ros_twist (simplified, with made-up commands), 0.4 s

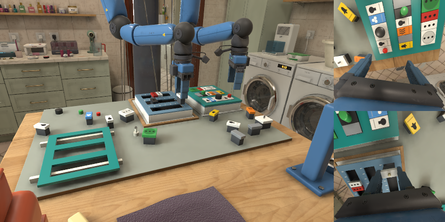R 396 104 107, 0 0 -100, 98 22 0, 43. L 330 350 123, 0 0 -100, -98 17 0, 94. Base. Camera 1164 -70 386, -90 14 -41, 14 99 2

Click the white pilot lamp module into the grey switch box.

right_twist: {linear: {x: 0.000, y: 0.000, z: -0.071}, angular: {x: 0.00, y: 0.00, z: 0.00}}
right_gripper: {position: 0.031}
left_twist: {linear: {x: 0.000, y: 0.000, z: 0.000}, angular: {x: 0.00, y: 0.00, z: 0.00}}
left_gripper: {position: 0.094}
cmd_vel: {linear: {x: 0.000, y: 0.000}, angular: {z: 0.000}}
